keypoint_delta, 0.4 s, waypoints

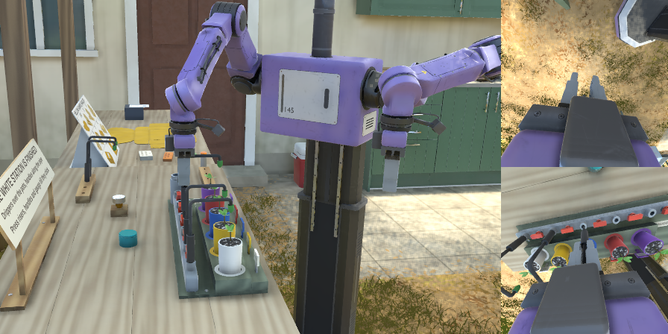R -159 430 1344, -1 100 1, -18 -1 98, 11. L 315 368 1155, 0 100 0, 28 0 96, 26. Base. Camera 626, 1 28 96, 100 -2 0

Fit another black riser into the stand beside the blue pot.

R502519499498499508502500487 L499499501 B500500500
